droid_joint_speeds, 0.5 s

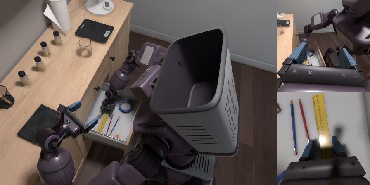R joints 75 51 -95 69 -39 19 -107, 582 -205 374, 0 57 -82, 100 0 0, 48. L joints 66 46 11 131 -48 81 -28, 511 142 1059, -40 -90 -17, -91 41 0, 94. Torso joints 66. Camera 265 480 1835, 8 -55 -83, -95 -29 10

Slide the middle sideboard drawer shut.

[0.10, 0.24, -0.12, 0.45, 0.13, -0.25, 0.38, 0.49, 0.00, 0.00, 0.00, 0.00, 0.00, 0.00, 0.00, 0.00, 0.001]
